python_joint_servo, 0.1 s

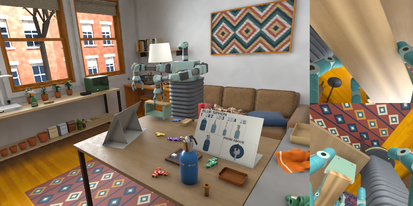R joints 102 69 -95 110 -123 115 6, 419 -392 298, 2 1 -100, -100 5 -2, 100, tips 0 -58 147, 51 29 146, -51 29 146. L joints 85 -3 -97 85 -124 100 55, 426 -112 177, 0 -1 -100, 100 -5 0, 82, tips 0 71 145, 25 -29 145, -26 -29 145. Torso joints 411. Base. Camera 2078 1041 705, -78 -57 -26, -57 82 -7
right.servo_j([1.772, 1.204, -1.650, 1.912, -2.138, 2.003, 0.097])
right.gripper.move(0.100)
right.move_thumb(0.000, -0.058, 0.147)
right.move_index(0.051, 0.029, 0.146)
right.move_middle(-0.051, 0.029, 0.146)
left.servo_j([1.488, -0.053, -1.685, 1.488, -2.170, 1.740, 0.964])
left.gripper.move(0.082)
left.move_thumb(0.000, 0.071, 0.145)
left.move_index(0.025, -0.029, 0.145)
left.move_middle(-0.026, -0.029, 0.145)
torso.move(0.411)
base.move(0.000, 0.000, 0.000)

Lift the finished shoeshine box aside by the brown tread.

right.servo_j([1.772, 1.204, -1.650, 1.913, -2.139, 2.003, 0.098])
right.gripper.move(0.101)
right.move_thumb(0.000, -0.059, 0.146)
right.move_index(0.050, 0.029, 0.146)
right.move_middle(-0.051, 0.030, 0.147)
left.servo_j([1.510, 0.026, -1.696, 1.484, -2.149, 1.728, 0.877])
left.gripper.move(0.068)
left.move_thumb(0.000, 0.033, 0.144)
left.move_index(0.012, -0.004, 0.137)
left.move_middle(-0.014, -0.004, 0.138)
